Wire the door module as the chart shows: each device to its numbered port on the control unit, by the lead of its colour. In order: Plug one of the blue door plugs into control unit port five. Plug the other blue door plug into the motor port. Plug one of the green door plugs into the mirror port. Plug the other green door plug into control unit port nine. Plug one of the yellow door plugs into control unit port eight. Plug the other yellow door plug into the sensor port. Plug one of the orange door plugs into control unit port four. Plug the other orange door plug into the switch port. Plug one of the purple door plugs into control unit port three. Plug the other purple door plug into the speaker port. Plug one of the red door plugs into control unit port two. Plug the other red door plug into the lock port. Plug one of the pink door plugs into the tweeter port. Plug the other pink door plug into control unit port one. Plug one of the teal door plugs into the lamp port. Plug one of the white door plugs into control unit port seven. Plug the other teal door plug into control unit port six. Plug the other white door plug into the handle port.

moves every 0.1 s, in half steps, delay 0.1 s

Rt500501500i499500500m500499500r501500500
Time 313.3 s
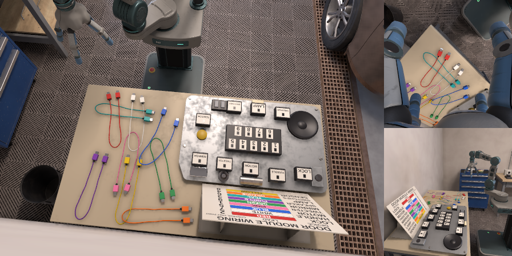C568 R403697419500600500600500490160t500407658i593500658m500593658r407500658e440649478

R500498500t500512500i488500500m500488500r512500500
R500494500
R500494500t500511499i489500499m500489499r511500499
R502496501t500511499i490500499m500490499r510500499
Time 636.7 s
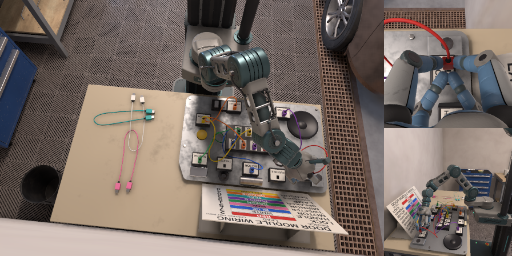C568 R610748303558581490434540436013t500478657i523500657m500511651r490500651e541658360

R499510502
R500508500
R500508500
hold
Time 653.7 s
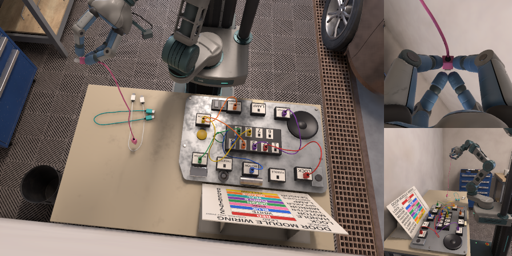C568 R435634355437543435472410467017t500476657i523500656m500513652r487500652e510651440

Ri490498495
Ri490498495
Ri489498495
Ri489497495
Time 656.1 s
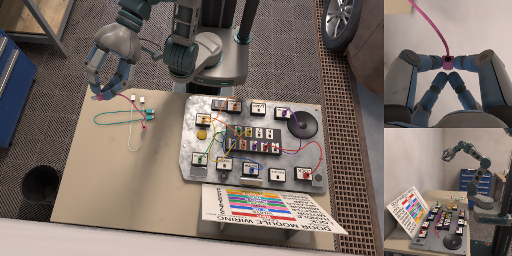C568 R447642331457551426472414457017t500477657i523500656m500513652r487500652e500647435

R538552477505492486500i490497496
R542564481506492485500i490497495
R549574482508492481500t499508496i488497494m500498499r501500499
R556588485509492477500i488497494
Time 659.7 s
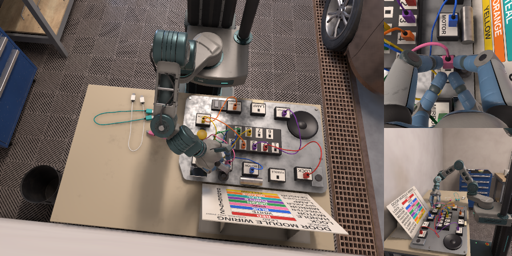C568 R531745314559581494436542436017t500477657i524500657m500514653r486500654e486654373

R500518500
R500514500
R500512500
R500512500
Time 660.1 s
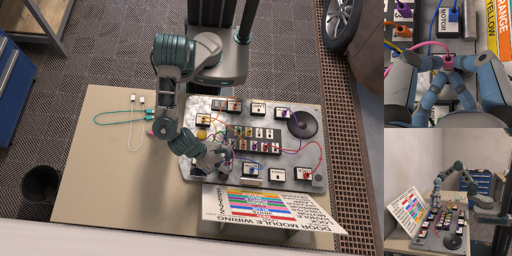C568 R531750314558581494435541436018t500477657i524500658m500514654r486500654e486655371

R500510500
R500506500
R497506501502500504500t500507497i488500495m500498499r502500499
R497504501503500514500t500509497i486500494m500496498r503500499
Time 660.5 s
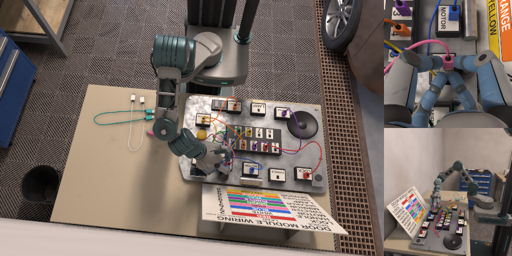C568 R531751314558581493436541435018t500477657i524500658m500514654r486500654e486655371

R497502501504500522500t500510496i484500493m500494497r505500497
R497500501504502529500t500511495i483500492m500493496r506500497
R496500499504502532500t500513494i481500491m500493496r507500496
R494500501503500534500i480500490m500493496r507500496
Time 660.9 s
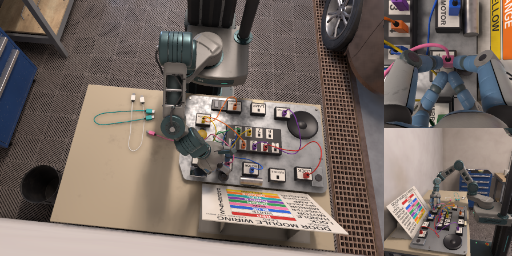C568 R531750314547588495431533436014t500477657i523500657m500511652r489500652e491653373

R493498500504500537500
R493498500504500537500
R498496499503500538500
R500496500504500539500
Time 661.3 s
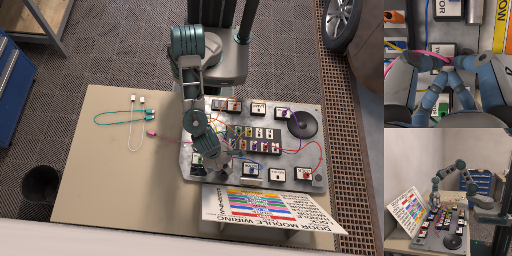C568 R529750314522597498424516437013t500478657i523500657m500510652r490500652e502650376

R503496499505500542500
R506496499505500542500
R504498501502500533500
R500500500501502513500
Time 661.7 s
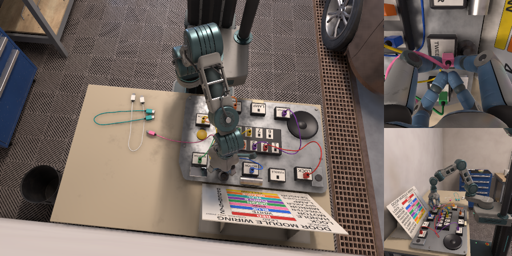C568 R529749314498600501422499437013t500478657i523500657m500510652r490500652e510650374

R494502501500502500500
hold
hold
hold
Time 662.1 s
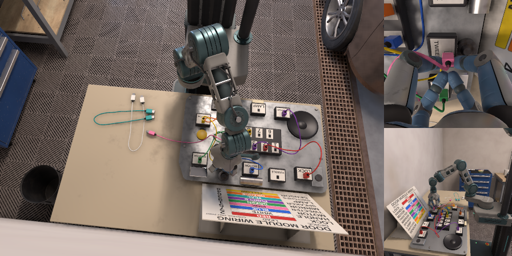C568 R529748314494600501422496437013t500478657i523500657m500510652r490500652e512650374

R497502501
R497502501500500500500t500515493i477500488m500491495r509500495
Rt500522488i467500479m500481487r519500487
R496502499498500499500t500523488i465500478m500479486r520500486
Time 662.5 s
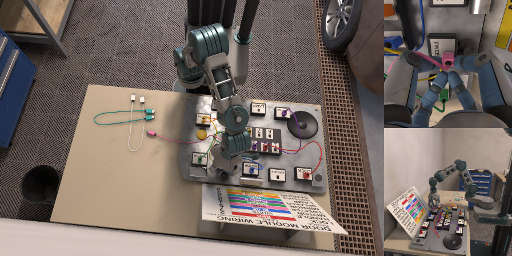C568 R530748314494600501422496437013t500478656i523500657m500510652r490500652e512650374

R496506499m500480486r520500486
R497510501t500523488i465500478
R497516501
R498518499
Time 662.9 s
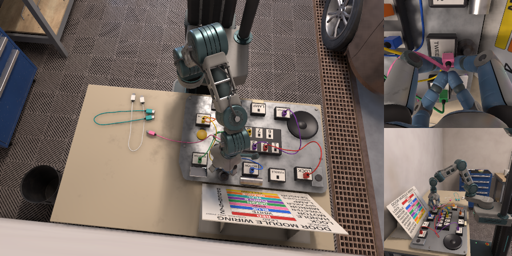C568 R529749314495600500422496437010t500479656i523500657m500509651r491500651e512650374

R498518499
R498520499
R500520500
R500522500
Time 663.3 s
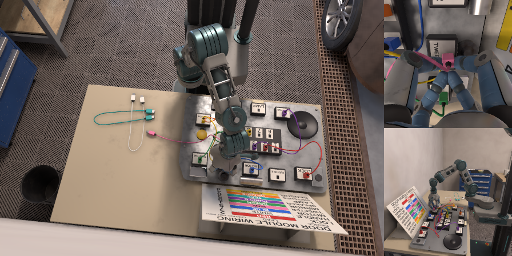C568 R529750314495600499422496437010t500479656i522500657m500509651r491500651e512650374

hold
R498514499502500501500
hold
hold
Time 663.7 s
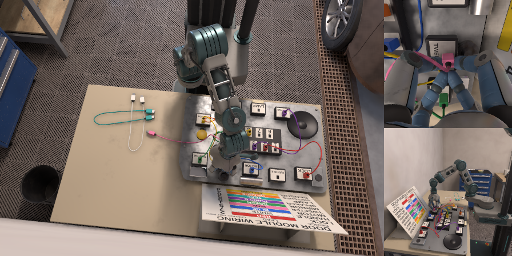C568 R529751314496600499422496437010t500479656i522500657m500509651r491500651e512650373

R500508500
R500502500
R500498500
R500496500
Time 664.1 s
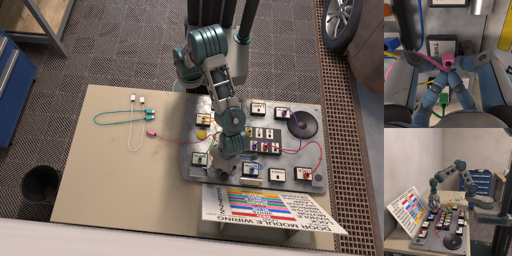C568 R529751314496600500422497437011t500479656i522500657m500509651r491500651e512650374

Rt500521489i467500480m500483488r517500488
Rt500517491i472500485m500487492r512500492
Rt500520490i469500482m500484490r516500490
Rt500522488i465500479m500481487r519500487
Rt500523487i464500477m500479485r520500486
Rt500521489i467500480m500483488r517500488
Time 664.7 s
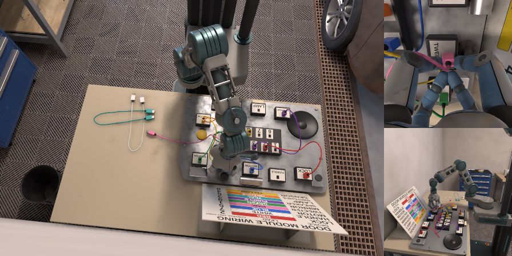C568 R529751314495600500422496437011t500479656i523500657m500509652r491500651e512650374

Rt500510495i482500490m500497497r503500497
Rt500497499i500500498m500514504r486500504
Rt500492501i506500500m500520506r480500506
R501498498t500492501i507500500
Rt500493501i506500501
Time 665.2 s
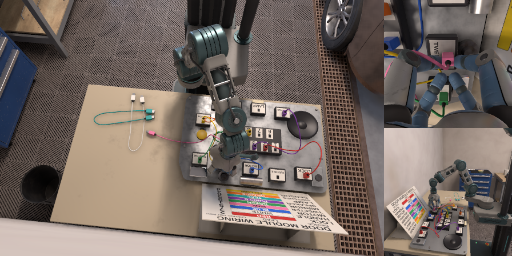C568 R529751314495600500422496437025t500475656i525500657m500519655r481500654e512650374

Ri502500501
hold
Ri499500500
hold
Rt500500501
hold
Rt500501500
R499496502t500499500i501500500m500502500r499500500
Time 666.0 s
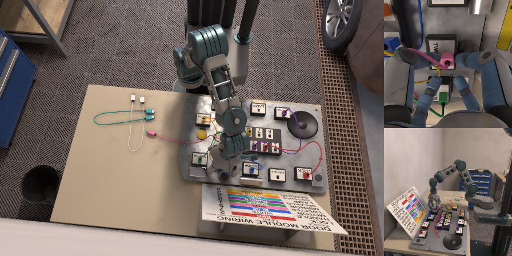C568 R529750314495600500422496437041t500469658i530500658m500529658r471500657e512650373

R499480502496500499500t500499500
R499458502491500496500t500499500m500501500r499500500
R497422505481502492500
R486394510472504491500
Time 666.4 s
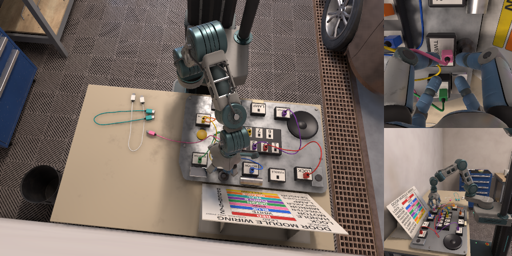C568 R529746314496600497422495437042t500469658i530500658m500531658r470500657e511648377

R451404529473510496500
R413434549478518504500t500502500i499500500m500499500e434480610
R390464560482524509500t500506498i492500498m500493498r507500498
R381480566485524514500t500504500i497500500m500497500r503500500
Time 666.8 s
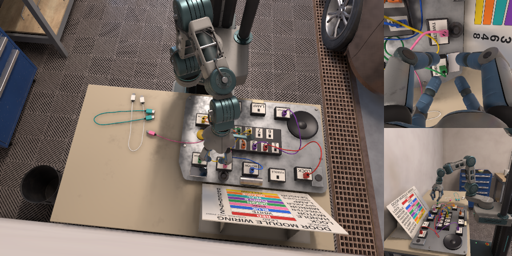C568 R517727321496597476417484447041t500470658i530500658m500530658r470500657e496642404

R381492566489524519500t500506498i491500497m500491497r508500497
R381500563495524521500t500499501i501500501m500501501r498500501
R379508562507528525500t500499501r499500501
R382516562521530526500t500498501
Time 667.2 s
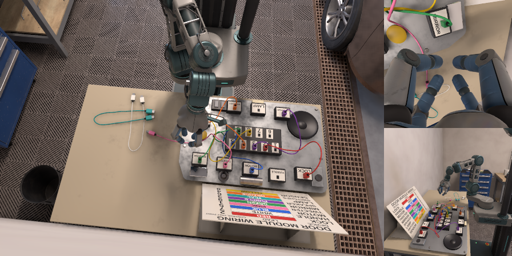C568 R495725333482594471412472462030t500475657i524500656m500524656r476500656e490642417

R398528553528534529500r499500501
R410538545532536532500
R429550536534530536500
R443562529535520537500
